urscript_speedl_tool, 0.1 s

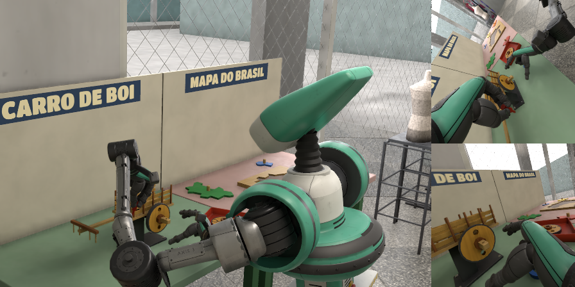R -84 731 1627, -81 42 41, 25 -39 88, 96, tips 15 -12 123, 24 106 124, 6 106 125, -10 40 66, -21 39 60. L -194 593 1476, -27 94 21, -57 3 -82, 2, tips 14 -38 124, 23 -52 125, 6 -57 125, -10 -43 56, -22 -42 51. Camera 817, 1 27 96, 100 -4 0

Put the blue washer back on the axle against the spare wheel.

speedl(in_tool([-0.044, 0.006, -0.008, 0.46, -0.45, -0.31]), a=5) # right
rq_move(1) # right
set_thumb([0.000, 0.000, 0.000]) # right
set_index([0.000, 0.000, 0.000]) # right
set_middle([0.000, 0.000, 0.000]) # right
set_ring([0.000, 0.000, 0.000]) # right
set_little([0.000, 0.000, 0.000]) # right
speedl(in_tool([0.000, 0.000, 0.000, 0.00, 0.00, 0.00]), a=5) # left
rq_move(255) # left
set_thumb([0.000, 0.000, 0.000]) # left
set_index([0.000, 0.000, 0.000]) # left
set_middle([0.000, 0.000, 0.000]) # left
set_ring([0.000, 0.000, 0.000]) # left
set_little([0.000, 0.000, 0.000]) # left
